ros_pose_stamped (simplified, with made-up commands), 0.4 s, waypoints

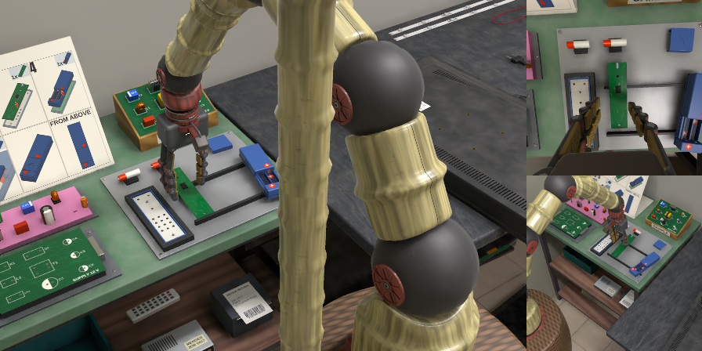R 667 155 54, 10 2 -99, 21 -98 0, 57. Base. Camera -466 390 965, 74 -27 -62, -35 -94 -2
pose: {position: {x: 0.6666, y: 0.1555, z: 0.0544}, orientation: {x: -0.993, y: -0.104, z: -0.050, w: 0.006}}
gripper: {position: 0.0568}
base: {forward: 0.0000, left: 0.0000, turn_left: 0.000}

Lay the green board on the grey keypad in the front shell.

pose: {position: {x: 0.6758, y: 0.1457, z: 0.0544}, orientation: {x: -0.993, y: -0.104, z: -0.053, w: 0.004}}
base: {forward: 0.0006, left: 0.0005, turn_left: 0.000}
